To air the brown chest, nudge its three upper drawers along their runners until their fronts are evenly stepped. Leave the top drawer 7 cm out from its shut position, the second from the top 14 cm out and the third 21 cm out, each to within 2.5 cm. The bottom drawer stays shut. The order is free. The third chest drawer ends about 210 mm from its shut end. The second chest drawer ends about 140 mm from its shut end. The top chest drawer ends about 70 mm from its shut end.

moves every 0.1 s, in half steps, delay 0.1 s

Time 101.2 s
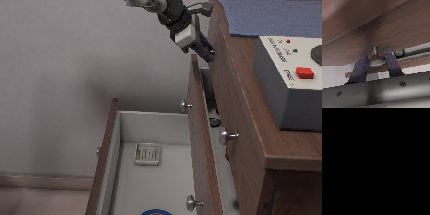C530 R543601501565572525499534406034e415547486

R476500502
R472500501
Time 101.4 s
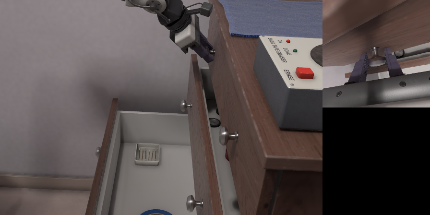C530 R543601501566571525499534406034e414547486

R466500502
R463502503
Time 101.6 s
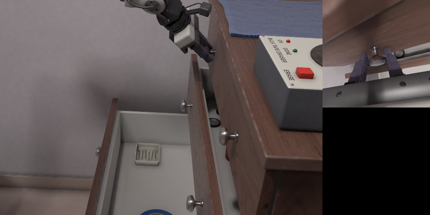C530 R543601501566570525499534406034e413547486

R462502501
R463502503
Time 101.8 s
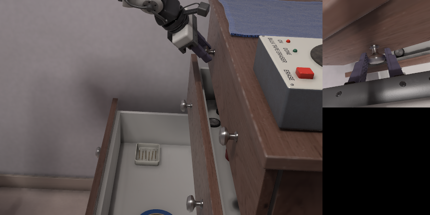C530 R542601501567570525499534406034e412547486

hold
R472502501
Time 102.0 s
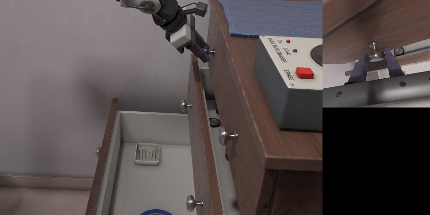C530 R540601501567570525499534406034e411547487

hold
hold
hold
